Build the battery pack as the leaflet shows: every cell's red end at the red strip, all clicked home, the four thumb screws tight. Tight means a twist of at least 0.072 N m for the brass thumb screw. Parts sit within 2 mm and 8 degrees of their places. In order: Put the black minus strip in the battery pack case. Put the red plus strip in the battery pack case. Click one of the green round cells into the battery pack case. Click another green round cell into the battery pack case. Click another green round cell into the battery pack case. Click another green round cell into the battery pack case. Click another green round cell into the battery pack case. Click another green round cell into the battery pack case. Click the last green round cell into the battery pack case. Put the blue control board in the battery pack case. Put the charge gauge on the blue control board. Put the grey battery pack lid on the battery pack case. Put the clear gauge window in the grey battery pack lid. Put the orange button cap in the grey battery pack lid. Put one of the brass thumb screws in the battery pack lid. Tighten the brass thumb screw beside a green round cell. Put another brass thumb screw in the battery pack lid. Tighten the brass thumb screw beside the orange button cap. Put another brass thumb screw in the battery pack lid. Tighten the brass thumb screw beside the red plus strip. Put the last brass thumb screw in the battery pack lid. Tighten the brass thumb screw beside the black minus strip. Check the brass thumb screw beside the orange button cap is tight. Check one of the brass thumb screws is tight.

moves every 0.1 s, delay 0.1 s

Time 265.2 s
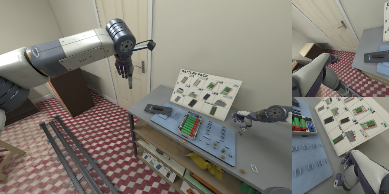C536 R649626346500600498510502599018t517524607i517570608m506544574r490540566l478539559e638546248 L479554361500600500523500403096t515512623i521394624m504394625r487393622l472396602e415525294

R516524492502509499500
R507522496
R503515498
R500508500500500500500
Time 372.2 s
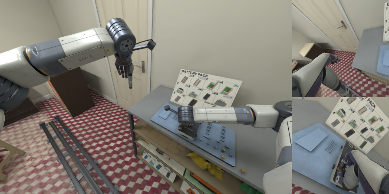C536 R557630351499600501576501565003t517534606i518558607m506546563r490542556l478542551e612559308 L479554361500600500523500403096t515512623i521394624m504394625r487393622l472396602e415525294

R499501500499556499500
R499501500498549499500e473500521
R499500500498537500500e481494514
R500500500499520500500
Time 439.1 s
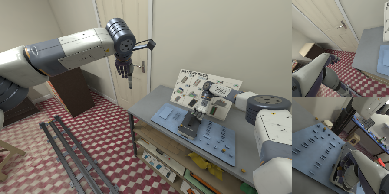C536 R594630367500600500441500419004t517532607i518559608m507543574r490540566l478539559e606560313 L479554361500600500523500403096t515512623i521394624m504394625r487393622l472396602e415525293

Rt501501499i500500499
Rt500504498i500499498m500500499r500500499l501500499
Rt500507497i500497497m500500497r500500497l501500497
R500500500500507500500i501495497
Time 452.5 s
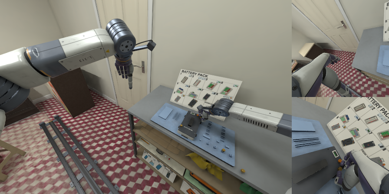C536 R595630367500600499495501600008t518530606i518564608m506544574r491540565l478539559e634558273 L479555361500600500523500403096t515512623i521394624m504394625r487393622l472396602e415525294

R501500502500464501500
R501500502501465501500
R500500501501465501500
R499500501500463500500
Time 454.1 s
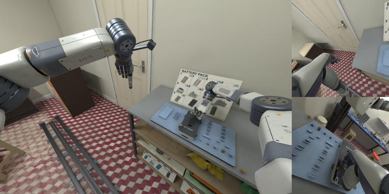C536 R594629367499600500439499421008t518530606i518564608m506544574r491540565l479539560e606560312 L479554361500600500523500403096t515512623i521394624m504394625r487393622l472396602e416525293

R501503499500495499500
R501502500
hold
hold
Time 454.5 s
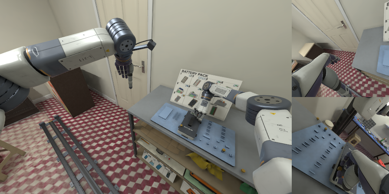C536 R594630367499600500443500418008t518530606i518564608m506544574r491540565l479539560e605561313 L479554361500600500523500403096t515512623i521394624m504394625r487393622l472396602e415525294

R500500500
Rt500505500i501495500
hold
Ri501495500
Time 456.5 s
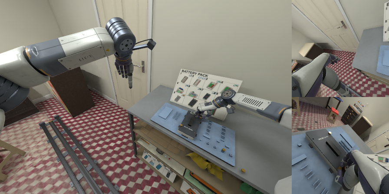C536 R595630368500600499412501548002t518534606i518558607m507544564r490541557l479541552e630558283 L479554361500600500523500403096t515512623i521394624m504394625r487393622l472396602e415525294

R500501500500544500500
R500501500501540500500r500502499l500501499
R500501500500537500500
R500501500500535500500
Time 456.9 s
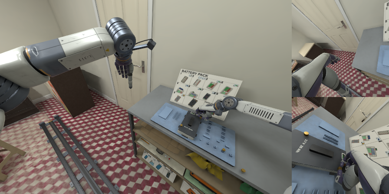C536 R596630368499600499451500587002t517534606i518558607m507545563r490543556l478542551e634558274 L479554361500600500523500403096t515512623i521394624m504394625r487393622l472396602e415525294

R499501500500535500500
R499501500500535500500
R499501500500536499500
R500501500499540499500e496497513
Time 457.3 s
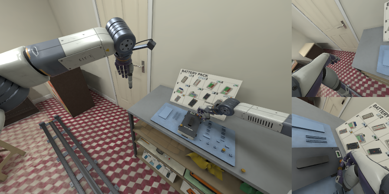C536 R596630367498600500496500600002t517534606i518558608m507545563r490543556l478542551e634558272 L479554361500600500523500403096t515512623i521394624m504394625r487393622l472396602e415525294

R500500500499546499500
R500501500499551499500e487494532 Le499499499
R499501500500556499500
R499500500499558499500
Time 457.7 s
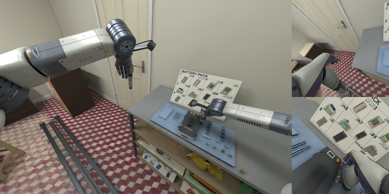C536 R596630367498600501557501582002t517534606i518558608m507545563r490543556l478542551e631557282 L479554361500600500523500403096t515512623i521394624m504394625r487393622l472396602e415525294

R499500500499560499500
R499500501498560499500e467496549
R499500501498559498500
R499500501498559499500
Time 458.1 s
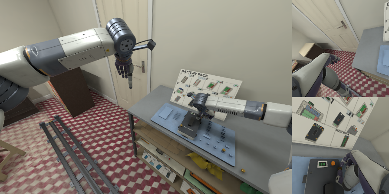C536 R596630367498600502599502516002t517534606i518558608m507545563r490543556l478542551e620556299 L479554361500600500523500403096t515512623i521394624m504394625r487393622l472396602e415525294

R499500501498559499500
R498500501498556500500e472506528
R498500501498547499500
R499500501498534500500
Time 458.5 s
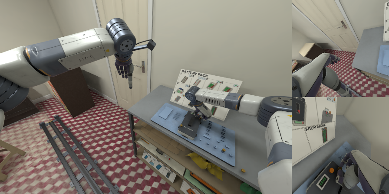C536 R595630366499600502584502446002t517534606i518558608m507545563r490543556l478542551e610558310 L479554361500600500523500403096t515512623i521394624m504394625r487393622l472396602e415525294

R499500501499518500500
hold
hold
hold
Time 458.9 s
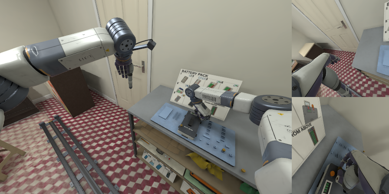C536 R595630367499600502575502434002t517534606i518558608m507545563r490543556l478542551e608559311 L479554361500600500523500403096t515512623i521394624m504394625r487393622l472396602e415525294

R500499501t501504498i501494497
R500498501499497500500t500501499i500498499
R500498501499486500500t500499500i500501500
R501498501499473500500t500496501i500503500
R502499500500458499500e518492485
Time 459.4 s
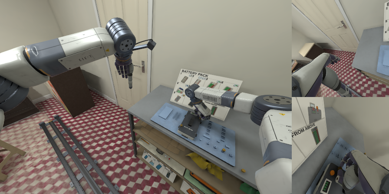C536 R595629367499600501585502447004t517533606i518560608m507545563r490543556l478542551e610558310 L479554361500600500523500403096t515512623i521394624m504394625r487393622l472396602e415525293

R502500500500447499500t500498500i500502500
R501500500500442500500i499502500m500499505r500499502l500499501
R501500500500440500500m500498507r500498506l501498505e529496465
R502500500500441500500t501500500i500501500m500498507r500499505l500498504
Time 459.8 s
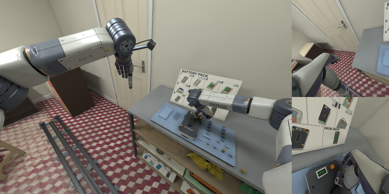C536 R596629367499600500598501519007t517531606i518563608m507544567r490542558l478541552e620556299 L479554361500600500523500403096t515512623i521394624m504394625r487393622l472396602e415525293

R501500501501441500500m500500506r500499503l501498505
R501500501501441500500m500501505r500498503l501499504
R501500501501441500500r500498503l501499504
R501500501501445500500r500499503l500500502
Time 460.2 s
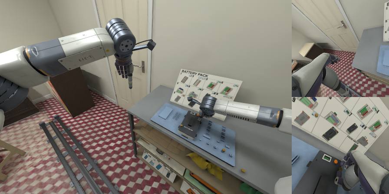C536 R596629367499600499555501584007t518531606i518563608m507544574r490539563l479539558e631557282 L479554361500600500523500403096t515512623i521394624m504394625r487393622l472396602e415525293

R501500501501449501500l500500501
R501500502501455501500r500501502
R501500502500460501500
R501501502500470501500
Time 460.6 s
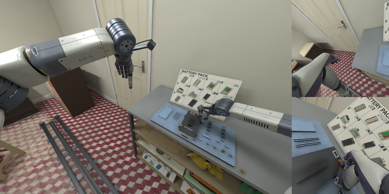C536 R595629368500600499489501599008t518531606i518563608m507544574r490540566l479539559e634558273 L479554361500600500523500403096t515512623i521394624m504394625r487393622l472396602e415525293

R501502501
R501502500501495500500
R500502500
R500502500500500500500
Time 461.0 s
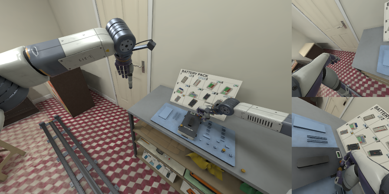C536 R596630368500600500480500598007t518531606i518563608m507544574r490540566l479539559e635558272 L479554361500600500523500403096t515512623i521394624m504394625r487393622l472396602e415525294

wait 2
R501501500
R502501499
Ri499500500
hold
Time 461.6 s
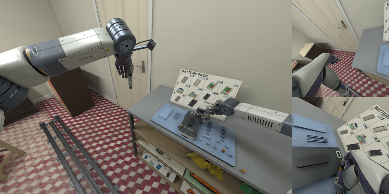C536 R596630368499600500481500598007t518531606i518563608m507544574r490540566l479539559e635558272 L479554361500600500523500403096t515512623i521394624m504394625r487393622l472396602e415525294

R501501500
hold
hold
Rt500505500i501495500
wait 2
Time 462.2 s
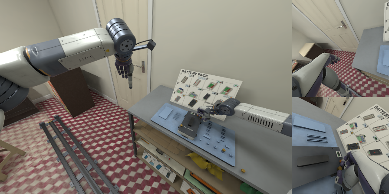C536 R596630367499600500481500598003t518534607i519559608m507544574r490540566l479539559e635558272 L479554361500600500523500403096t515512623i521394624m504394625r487393622l472396602e415525294

Rt500498500i500498500
Rt500500499i500498499
Rt500503498i500496498m500500497r500500498l500501498
Rt501506497i501495497r500500497l501500497
Rm500500497l501501497
R500501500500507500500t500506498i501494498m500500497r500500497l501501498
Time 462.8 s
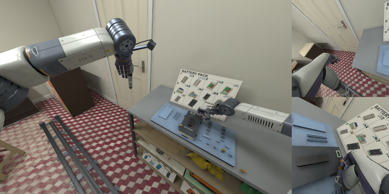C536 R596630367499600500481500598002t518534606i519558607m507544571r490540563l479539557e635558272 L479554361500600500523500403096t515512623i521394624m504394625r487393622l472396602e415525293

R500501500500520500500m500500497r500500497l500500498
R500501499499533500500m500500497l500500498
R500501499499543500500m500500497r500500497l500500498
R500501499500549500500e490496526 Le500500500
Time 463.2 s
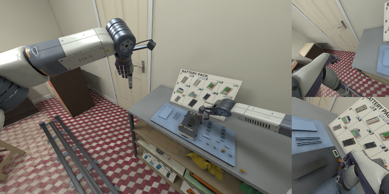C536 R596630367499600499518501598002t517534606i518558608m507544567r490540560l479540554e634558275 L479554361500600500523500403096t515512623i521394624m504394625r487393622l472396602e415525294

R500501499500555500500t502506498i501494497m500500497r500501497l500501498
R500501500500558499500
R500501500499559499500
R500501500499560499500m500501498r499501499l500501499e469496548
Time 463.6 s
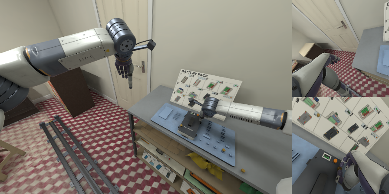C536 R596630367498600500580501560002t517534606i518557608m507544564r491541557l479541552e627557289 L479554361500600500523500403096t515512623i521394624m504394625r487393622l472396602e416525294

R500501500499561500500
R500501501499560499500
R500501501499561500500t502506497i501495497r500501499l500500499e468505537
R500501501499559500500
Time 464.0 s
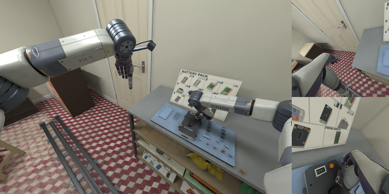C536 R596630366499600501599501484002t516533607i518557608m507545563r490542556l478542551e616557305 L479555361500600500523500403096t515512623i521394624m504394625r487393622l472396602e416525294

R500501501499551500500
R500501501499540500500
R501501501499523500500
R502501501499509500500
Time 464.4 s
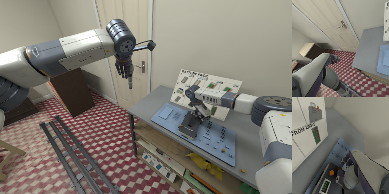C536 R595630366499600501576501435002t516534606i518557608m507545563r490542556l478542551e608560311 L479555361500600500523500403096t515512623i521394624m504394625r487393622l472396602e415525294

R502501501
hold
Rr500501500
R502500501t501503499i500498499
R502499501t500499500i500501500r500499500
R502499501500493500500t500497500i500502500r500499500e503494498
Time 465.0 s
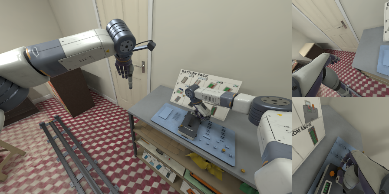C536 R595630366499600500575501434003t516533607i518558608m507545563r490543556l478542551e608560311 L479555361500600500523500403096t515512623i521394624m504394625r487393622l472396602e415525294

R502499501500480500500t500496501i499504500
R502500500500464500500i500503500
R502499500500452500500t501499500i500503500m500500501
R502500500501445500500t501501499m500499505r500498503l500499501e526494474
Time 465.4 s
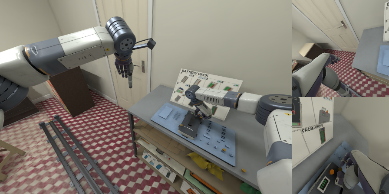C536 R596629366499600500595501470008t516530607i518562608m507545563r490542556l478542551e613556307 L479554361500600500523500403096t515512623i521394624m504394625r487393622l472396602e416524293

R501500500501443500500m500498507r500499506l501498505
R501500500500443500500m500499507r500499505l501499504
R501500501500443500500r500499503
R501500501501443501500r500500502l500500502
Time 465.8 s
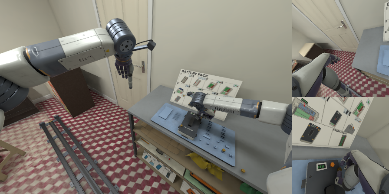C536 R596630367499600499589501545007t517531606i518563608m507543571r490540562l479540555e624556294 L479555361500600500523500403096t515512623i521394624m504394625r487393622l472396602e415525293

R501500501501443501500r500500502
R501500501501444501500
R500500501501446500500m500500501r500500502l500500502
R500500501501450501500m500500502
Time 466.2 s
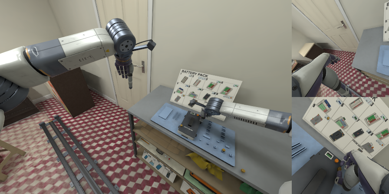C536 R596630367500600499526501596007t517531606i518563608m507544572r490540564l478540557e633558278 L479554361500600500523500403096t515512623i521394624m504394625r487393622l472396602e415525294

R500500502501456501500r500500502
R501500502501461501500m499500502l500500501
R501500502501463501500
R500500501500464501500m500500501
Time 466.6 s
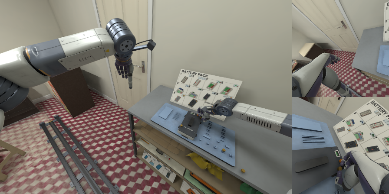C536 R596630367500600499479501598007t517531606i518563608m506543574r490540566l478540558e635558272 L479555361500600500523500403096t515512623i521394624m504394625r487393622l472396602e415525293

R500500501500464501500
R500500501500463500500l501499501
R500500501501462500500
R498499501501460501500e491497522 Le500501500
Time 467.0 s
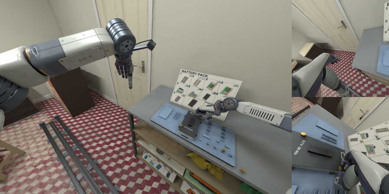C536 R596630368500600499436501577007t517531606i518563608m506543574r490540566l479539559e633558276 L479555361500600500523500403096t515512623i521394624m504394625r487393622l472396602e415525293

R498500500501460501500
R498498502501462501500
R499501500500469500500
R499501500500481500500
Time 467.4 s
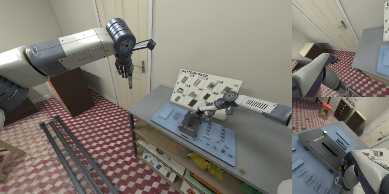C536 R595629368499600500407499537007t517531606i518563608m506543574r490540566l479539560e629557285 L479554361500600500523500403096t515512623i521394624m504394625r487393622l472396602e415525293

R500502500
hold
R500501499
hold
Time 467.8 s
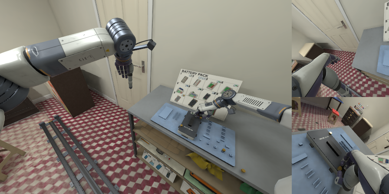C536 R595630368499600500405499530007t517531606i518563608m506543574r490540566l479539560e628558287 L479554361500600500523500403096t515512623i521394624m504394625r487393622l472396602e415525294

hold
Rt501503500i500496500
Rt500505500i500495500
Ri500495500
Rt500501499i500498499
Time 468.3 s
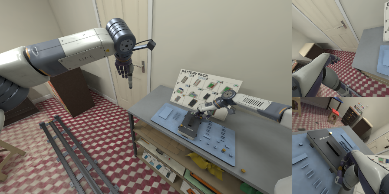C536 R595630368499600500405499531003t517534606i518560608m506543574r490540566l479539560e628558287 L479554361500600500523500403096t515512623i521394624m504394625r487393622l472396602e415525293

Rt501509495i502490494m500500498r500500498l500500498
Rt503518489i504482488m500500497r500500497
R500500500500501500500t503521486i505479485m500500497l501500497
R500500500500510500500t503520487i504480486m500500497r500500497
R500500501500522500500t503518490i504482489m500500497r500500497l501501497
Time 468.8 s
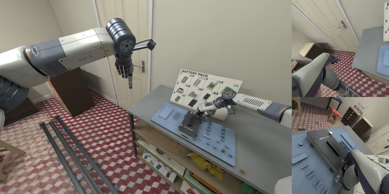C536 R595630368499600500405499532001t517535606i518559608m507544571r490540563l479539557e629558286 L479554361500600500523500403096t515512623i521394624m504394625r487393622l472396602e415525293

R501500500500533500500t502513493i503486492m500500497r500500497
R501501500500539500500t502511494i502488493m500500497r500500497l500500498
R501501500500541500500m500500497r500500497l500500498
R501501500500539500500t502512493i503487492m500500497l500500498
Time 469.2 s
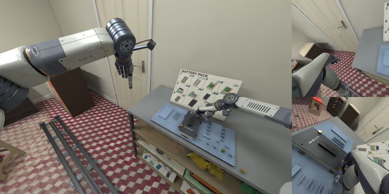C536 R596630368500600500428500569001t517535606i518558608m507544567r491540559l479540554e633558277 L479554361500600500523500403096t515512623i521394624m504394625r487393622l472396602e415525294

R501501500499536500500t502515492i503485491m500500497r500501498l500501498
R501501500499535500500t502512494i503488493m500500497
R501501500500535500500m500501498r499501499l500501499
R500501500500536500500t503515492i501486491r499501499l500501499
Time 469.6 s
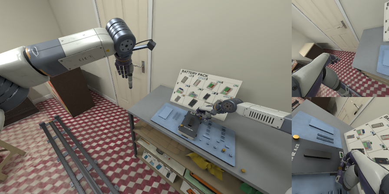C536 R596630368499600499469500595001t517534606i523558608m507544563r491541557l479540552e635558272 L479554361500600500523500403096t515512623i521394624m504394625r487393622l472396602e415525294

R499501499500536500500t503517490i497484490
R500501500499535500500t505519488i499482487r500502499
R501501501499530500500t506522486i504480485
R501501501500518500500t506523484i504479484
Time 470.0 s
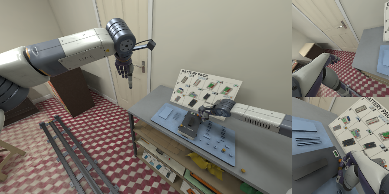C536 R596630367499600500515500599001t515534606i519558608m507545563r490542556l478541551e634558275 L479554361500600500523500403096t515512623i521394624m504394625r487393622l472396602e416525294

R501501501500508499500t507523484
hold
hold
R502501501499508500500
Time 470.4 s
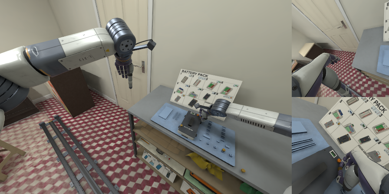C536 R596630367499600500526500597001t515534606i519558608m507545563r490543556l478541551e633558276 L479554361500600500523500403096t515512623i521394624m504394625r487393622l472396602e415525294

R502501500499515500500
R501501500500520500500
R501501500500520500500
R501501501500514500500
